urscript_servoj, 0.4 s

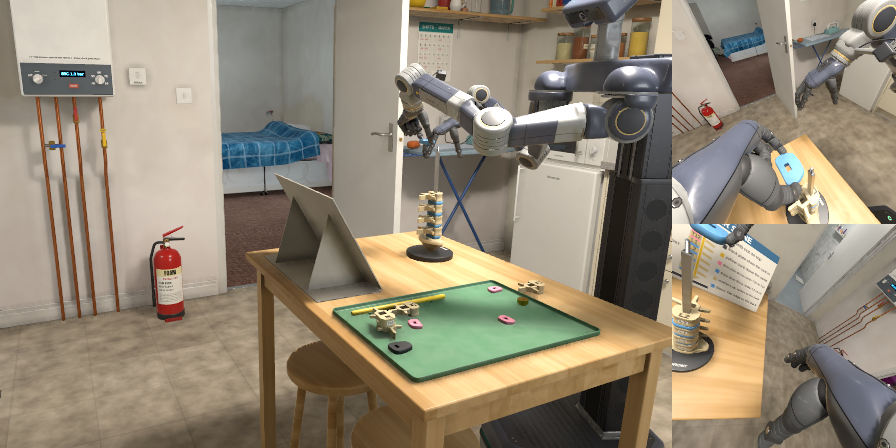R joints 101 60 -56 117 73 -95 0, 352 -422 1038, 0 0 -100, 100 0 0, 96, tips 15 -12 123, 21 106 124, 4 106 125, -13 107 122, -28 104 102. L joints -13 86 -51 44 95 -86 -11, 464 -198 1114, -45 -11 -88, -24 97 0, 28, tips 15 -16 124, 15 -75 125, 6 -45 63, -10 -43 56, -22 -42 51. Torso joints 582. Base. Camera 822 1497 1275, -5 -97 -25, -100 5 1
servoj([1.7615, 1.0482, -0.9710, 2.0489, 1.2689, -1.6512, 0.0071]) # right
rq_move(0) # right
set_thumb([0.015, -0.012, 0.123]) # right
set_index([0.021, 0.106, 0.124]) # right
set_middle([0.004, 0.106, 0.125]) # right
set_ring([-0.013, 0.107, 0.122]) # right
set_little([-0.028, 0.104, 0.102]) # right
servoj([-0.2284, 1.4964, -0.8964, 0.7698, 1.6516, -1.4978, -0.1936]) # left
rq_move(179) # left
set_thumb([0.015, -0.016, 0.124]) # left
set_index([0.015, -0.075, 0.125]) # left
set_middle([0.006, -0.045, 0.063]) # left
set_ring([-0.010, -0.043, 0.056]) # left
set_little([-0.022, -0.042, 0.051]) # left
set_torso([0.582])
set_base([0.000, 0.000, 0.0000])

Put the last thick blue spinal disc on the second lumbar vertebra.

servoj([-0.2062, 1.4476, -0.8849, 0.8890, 1.6540, -1.4933, -0.1526]) # left
rq_move(219) # left
set_thumb([0.017, -0.028, 0.123]) # left
set_index([0.016, -0.064, 0.123]) # left
set_middle([0.006, -0.045, 0.062]) # left
set_little([-0.021, -0.041, 0.052]) # left
